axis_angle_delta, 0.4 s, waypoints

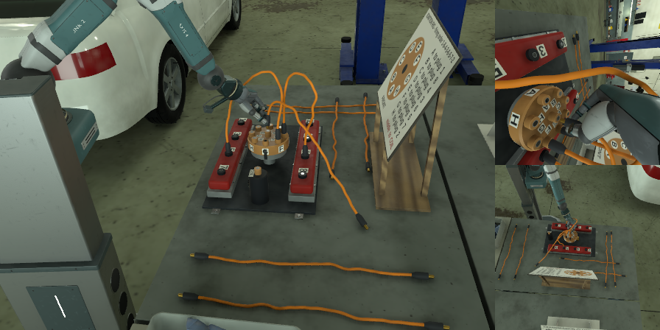R 350 -540 1015, -24 -62 -74, 96 -26 -10, 3, tips 16 34 124, 16 58 125, 7 45 62. Base. Camera -894 -568 1660, 84 7 -55, 3 -100 -7

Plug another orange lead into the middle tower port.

position: 0.0 0.0 0.0; rotation: -0.05 0.96 -0.27 0.5; gripper: 0.0; thumb: 0.3 3.1 -1.5; index: 0.6 -2.9 -1.5; middle: 0.0 0.0 0.0
base: 0.0 0.0 0.0
